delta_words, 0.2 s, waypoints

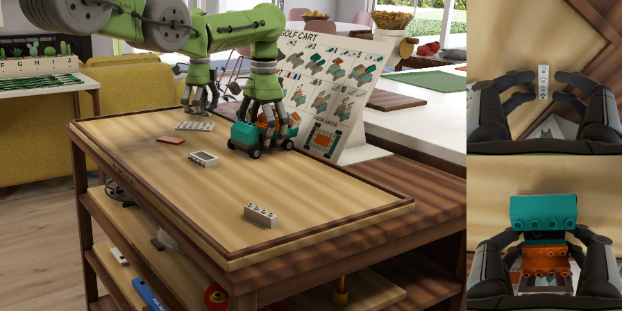R 69 353 1127, 0 100 0, -59 0 80, 60, tips 19 -37 147, 18 39 147, -18 39 147, -18 -38 147. L -89 384 1437, 1 100 0, 45 -1 89, 26, tips 18 21 131, 18 -21 130, -18 -21 131, -18 21 131. Base. Camera 404, 0 34 94, 100 -1 0

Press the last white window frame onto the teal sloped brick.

R left 4 away 1 tipaway 0 close 18t500527491i500455483m500455483r500542485 L left 1 down 3 tipaway 0 close 1t500501499i500500500m500500500r500510504 B500500500
